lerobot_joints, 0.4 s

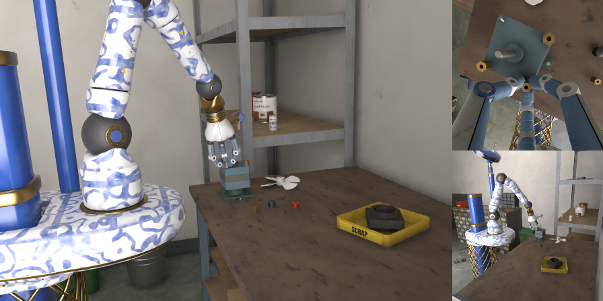R joints -25 11 5 132 9 21 119, 391 213 118, 20 20 -96, -10 -97 -22, 8, tips 0 -13 147, 10 5 146, -10 5 145. Torso joints 513. Base. Camera 117 -959 420, 22 95 -21, 97 -24 -5
{"j1.pos": -25.2, "j2.pos": 11.1, "j3.pos": 5.3, "j4.pos": 132.0, "j5.pos": 8.7, "j6.pos": 21.0, "j7.pos": 119.5, "grip.pos": 5, "thumb_x.pos": 0.0, "thumb_y.pos": -13.2, "thumb_z.pos": 147.2, "index_x.pos": 9.5, "index_y.pos": 5.0, "index_z.pos": 146.1, "middle_x.pos": -10.3, "middle_y.pos": 5.2, "middle_z.pos": 145.2, "t1.pos": 512.6, "forward.pos": 0.0, "left.pos": 0.0, "turn_left.pos": 0.0}

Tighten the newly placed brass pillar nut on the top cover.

{"j1.pos": -25.1, "j2.pos": 11.0, "j3.pos": 5.4, "j4.pos": 132.1, "j5.pos": 8.5, "j6.pos": 20.8, "j7.pos": 119.0, "grip.pos": 6, "thumb_x.pos": 0.0, "thumb_y.pos": -14.4, "thumb_z.pos": 147.2, "index_x.pos": 10.7, "index_y.pos": 5.7, "index_z.pos": 146.2, "middle_x.pos": -11.6, "middle_y.pos": 5.4, "middle_z.pos": 145.3, "t1.pos": 512.6, "forward.pos": 0.0, "left.pos": 0.0, "turn_left.pos": 0.0}
